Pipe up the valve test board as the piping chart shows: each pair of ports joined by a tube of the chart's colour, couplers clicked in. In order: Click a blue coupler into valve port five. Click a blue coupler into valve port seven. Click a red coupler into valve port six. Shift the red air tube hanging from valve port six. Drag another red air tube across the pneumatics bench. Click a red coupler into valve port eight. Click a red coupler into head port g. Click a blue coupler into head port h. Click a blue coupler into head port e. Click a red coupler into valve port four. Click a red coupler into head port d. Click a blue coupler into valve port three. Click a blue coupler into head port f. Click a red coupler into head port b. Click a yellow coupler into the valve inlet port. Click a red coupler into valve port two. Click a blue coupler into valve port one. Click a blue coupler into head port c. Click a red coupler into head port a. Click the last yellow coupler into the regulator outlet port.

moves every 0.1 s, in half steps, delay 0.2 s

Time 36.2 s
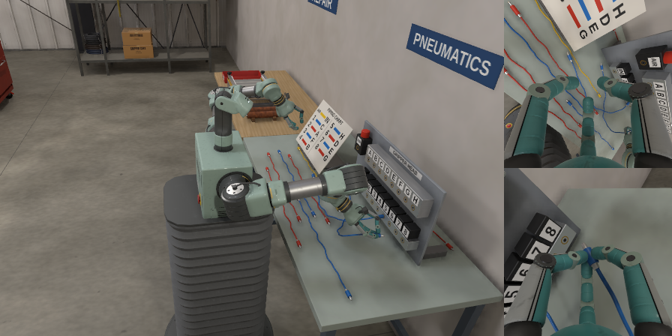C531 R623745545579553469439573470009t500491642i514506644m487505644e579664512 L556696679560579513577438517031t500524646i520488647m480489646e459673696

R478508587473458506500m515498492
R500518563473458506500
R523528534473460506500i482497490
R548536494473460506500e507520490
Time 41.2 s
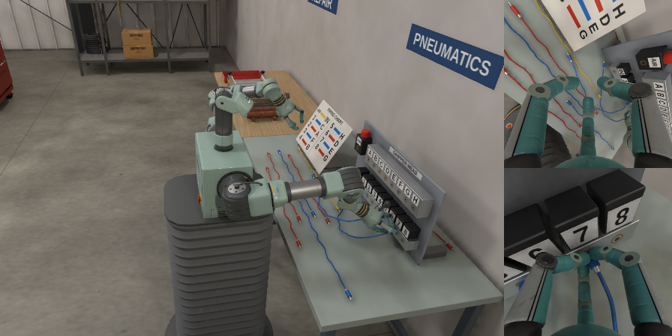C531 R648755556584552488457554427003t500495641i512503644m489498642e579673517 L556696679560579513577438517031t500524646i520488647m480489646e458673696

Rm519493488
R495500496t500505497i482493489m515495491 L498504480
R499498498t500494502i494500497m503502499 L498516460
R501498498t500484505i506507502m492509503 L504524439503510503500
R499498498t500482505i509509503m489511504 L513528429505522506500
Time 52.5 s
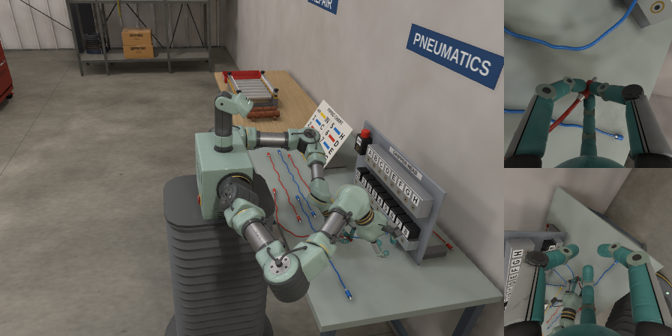C531 R602696469560579514423562483032t500476647i521512646m479512647e521672414 L606756551564577501577437487010t500510642i513495644m487495644e558682614

L585480565493460469500
R498496501 L586480547491462468500e503502470
L590484533491464468500e504508453
L591496523493474475500e504522453
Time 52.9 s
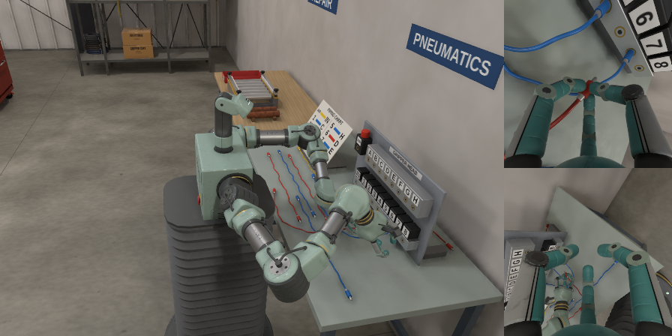C531 R602696469560579514423562483032t500476647i521512646m479512647e521672414 L620754562574566513566425505010t500510642i513495644m487495644e558679613

L590506519495484482500t500499499
L576512517
L558510515
L534504510
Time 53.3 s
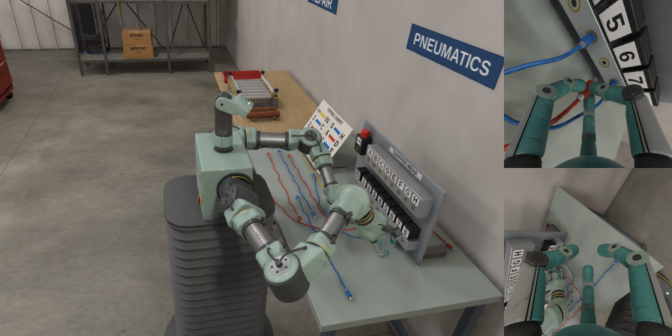C531 R602696469560579514423561483032t500476647i521512646m479512647e521672414 L635755564578559519558419513010t500511642i513495644m487495644e559683607

hold
Lt500499500
hold
hold
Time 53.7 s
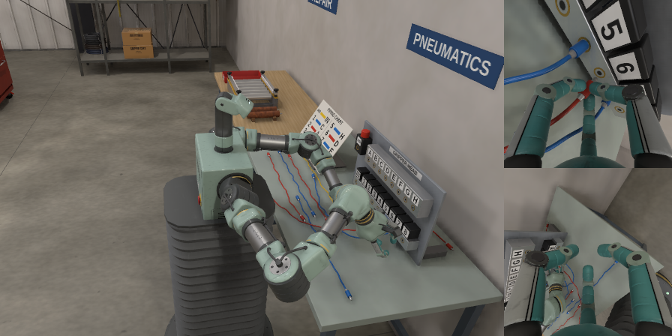C531 R602696469560579514423561483032t500476647i521512646m479512647e521672414 L638755565579559519557419513010t500511642i513495644m487495644e559685607

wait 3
Li482502491
hold
L498496501
Lm517503491
L501496502500498500500
L507496504499494502500
L513496506
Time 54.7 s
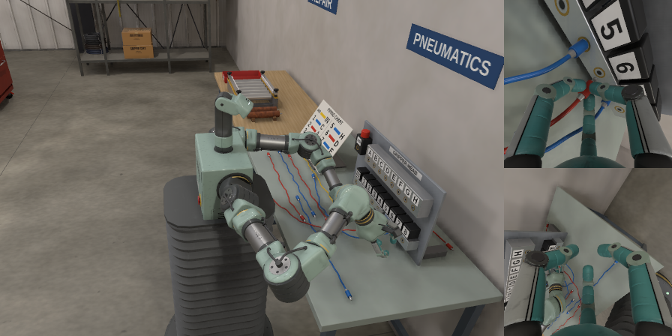C531 R602696469560579514423562483032t500476647i521512646m479512647e521672414 L638755565579559519557419513010t500511642i513495644m487495644e559686607

L517496507500494500500
L517496507
L513498506
L509496505
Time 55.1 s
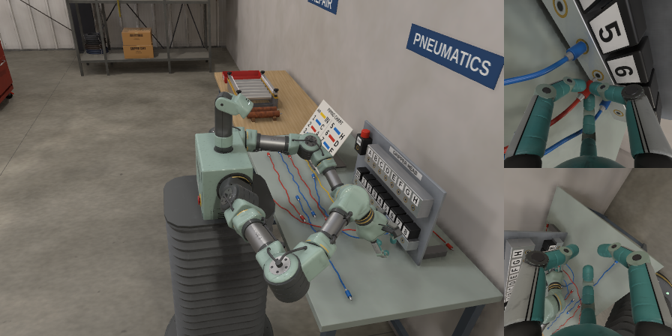C531 R602696469560579514423562483032t500476647i521512646m479512647e521672414 L640755566578559521557420515010t500511642i513495644m487495644e559687605

L506496502
L505496504t499500500
L503496503i482502490
hold
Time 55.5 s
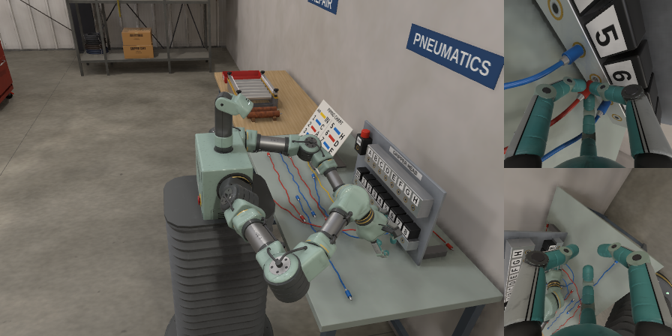C531 R602696469560579514423562483032t500476647i521512646m479512647e521672414 L642755566578559522557419515010t500510642i513495644m487494644e559688604

hold
L503496503t500496498i477505486m522506487
L507496504t500494497i476506485m523507485
L511496505m524507485
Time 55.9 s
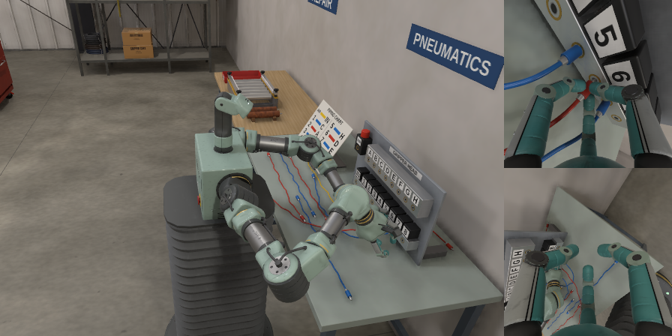C531 R602696469560579514423562483032t500476647i521512646m479512647e521672414 L642755566578559521557419515009t500510642i512495643m487494644e559688604

L515496507t500496498i475506485
L517498507
L519498508
L522498509
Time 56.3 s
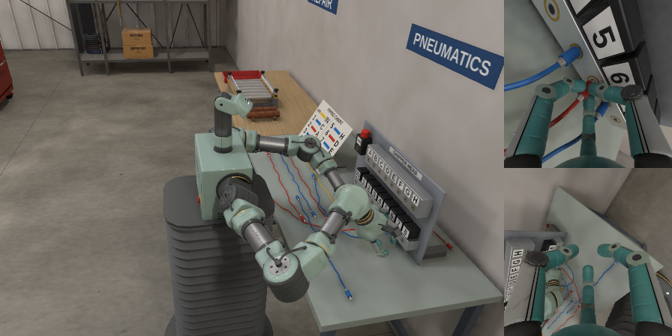C531 R602696469560579514423562483032t500476647i521512646m479512647e521672414 L643755567578559522557420516008t500509641i512495643m487494643e559688604

L526498510i476506485
L526498510t500494496i480510487m519511487
hold
L517500507
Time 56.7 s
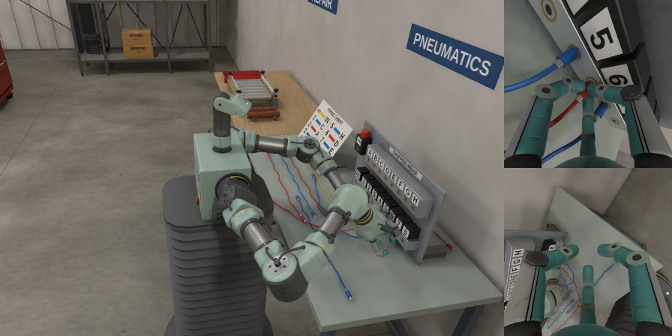C531 R602695469560579514423562483032t500476647i521512646m479512647e521672414 L645755567577560521558420516008t500508640i513494643m488493643e558689603

L503502505t500499500m518507489
L495502503
L491502502m518507489
L487502500
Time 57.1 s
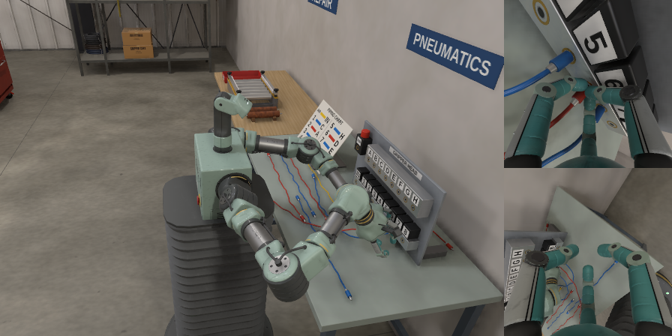C531 R602696469560579514423561483032t500476647i521512646m479512647e521672414 L646754567578559522557419515004t500504637i513498643m488497642e559689603

L484502499
L484502499
hold
hold
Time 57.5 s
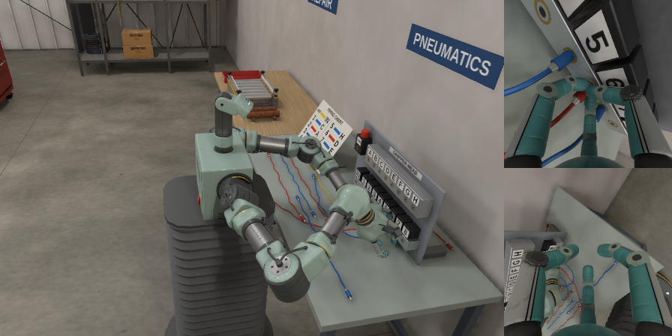C531 R603696469560579514423561483032t500476647i521512646m479512647e521672414 L646755567578559522557419515004t500506639i513501642m488499642e559689604

hold
hold
hold
L492498500i484505490m516505490
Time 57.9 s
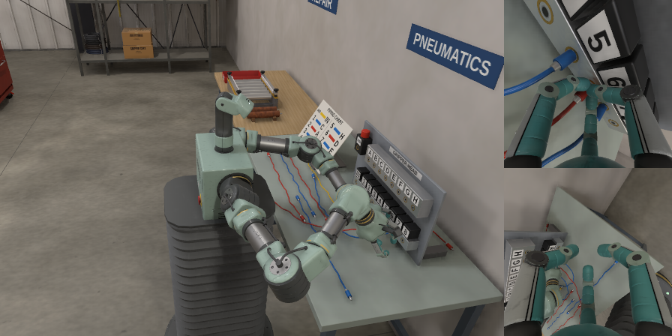C531 R603696469560579514423562483032t500476647i521512646m479512647e521672414 L645755567578559522557419515004t500506639i512502642m488500642e559688604

L494496500500500500500t500504502i492501496m508501496
Lt500513506i504494502m496494502
L494496500t500516507i511490504m490491504
L494498500t500513505i511489505m489489505
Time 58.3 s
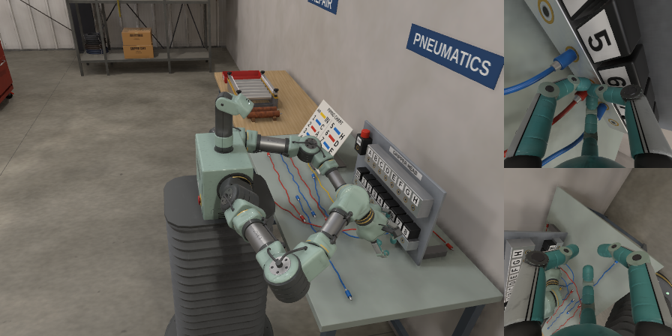C531 R602696469560579514423562483032t500476647i521512646m479512647e521672414 L645755567578559522557419515007t500511641i512502642m488499642e559688604

L494496500t500509503i507487504m493491503
L489492501t500509503i501493501m498495501
L484488499t500509503i499497500m500498500
L470480497499506502500t500509503
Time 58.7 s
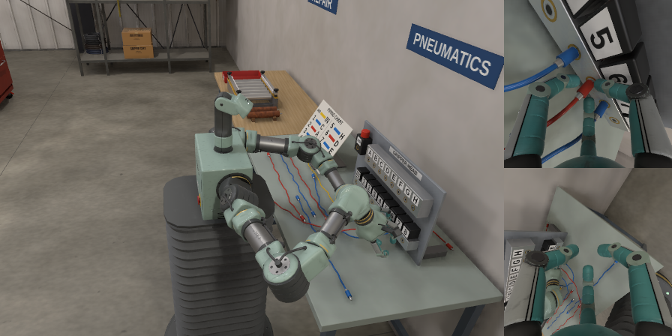C531 R602696469560579514423562483032t500476647i521512646m479512647e521672414 L643755566578559522557419515030t500521645i521488647m479488647e559688604

L459474496499510504500
L463476497499510504500t500501501
L475484501t500497499
Lt500496499
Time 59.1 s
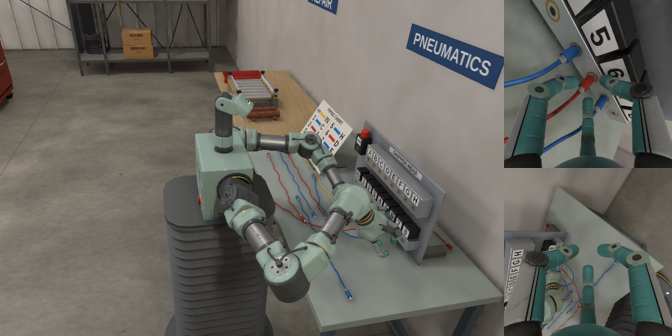C531 R602696469560579514423561483032t500476647i521512646m479512647e521672414 L639752566578560518558420513035t500528648i521488647m479488647e559684608

hold
hold
L505506504
L511514505498502499500
